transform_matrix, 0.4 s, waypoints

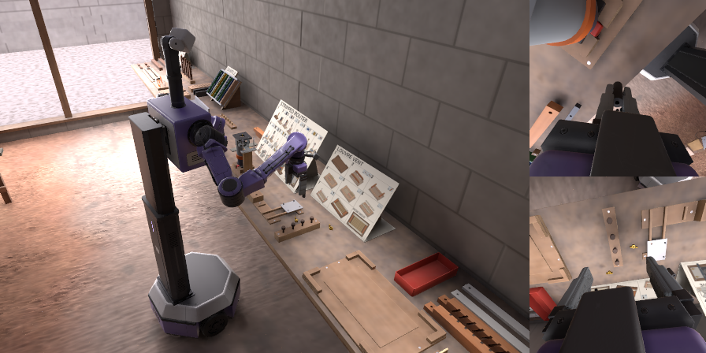R 328 -501 252, -1 0 -100, 11 99 0, 94. L 325 168 96, 1 0 -100, -92 -38 -1, 17. Base. Camera -543 -1534 1131, 48 70 -52, 82 -57 -1
right matrix: -0.994 0.105 -0.005 0.328 0.105 0.994 0.000 -0.501 0.005 0.000 -1.000 0.252; gripper: 0.094
left matrix: 0.384 -0.923 0.007 0.325 -0.923 -0.384 -0.001 0.168 0.003 -0.006 -1.000 0.096; gripper: 0.017
base: 0.000 0.000 0.000

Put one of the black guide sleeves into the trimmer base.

left matrix: 0.382 -0.924 0.003 0.355 -0.924 -0.382 0.003 0.136 -0.002 -0.004 -1.000 0.228; gripper: 0.000
base: 0.000 0.000 0.001
